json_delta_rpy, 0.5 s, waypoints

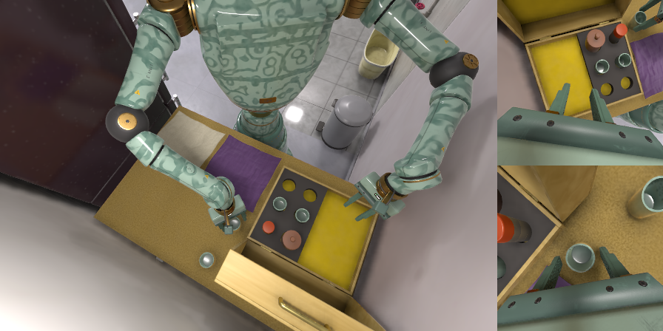R 524 -170 40, 28 10 -95, 34 -94 0, 71. L 556 192 200, 18 -36 -91, -90 -44 -1, 38. Base. Camera 656 -112 880, -38 2 -93, 12 99 -2

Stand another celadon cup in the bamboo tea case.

{"right": {"position": {"x": 1.0, "y": -0.8, "z": -4.0}, "rotation": {"roll": 0.0, "pitch": -0.2, "yaw": 0.0}, "grip": 0.36}, "left": {"position": {"x": -0.2, "y": 0.1, "z": 0.1}}}
